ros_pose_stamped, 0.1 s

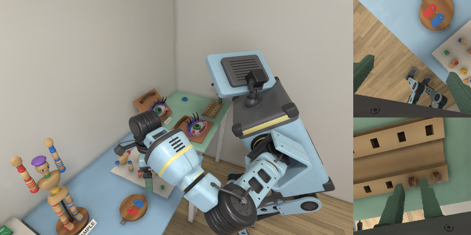R 301 -638 791, 0 0 -100, -20 -98 0, 24. L 501 427 997, 1 0 -100, 34 -94 0, 110. Base. Camera 299 818 1492, 22 -82 -53, -97 -26 -1
right_pose: {position: {x: 0.3005, y: -0.6377, z: 0.7910}, orientation: {x: 0.995, y: -0.102, z: -0.001, w: 0.002}}
right_gripper: {position: 0.0241}
left_pose: {position: {x: 0.5006, y: 0.4268, z: 0.9974}, orientation: {x: -0.985, y: -0.172, z: -0.007, w: 0.000}}
left_gripper: {position: 0.1100}
base: {forward: 0.0000, left: 0.0000, turn_left: 0.000}

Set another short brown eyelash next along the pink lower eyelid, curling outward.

right_pose: {position: {x: 0.3008, y: -0.6385, z: 0.7742}, orientation: {x: 0.994, y: -0.106, z: 0.000, w: 0.001}}
left_pose: {position: {x: 0.5004, y: 0.4272, z: 0.9974}, orientation: {x: -0.985, y: -0.172, z: -0.007, w: 0.000}}
base: {forward: 0.0001, left: -0.0001, turn_left: 0.000}
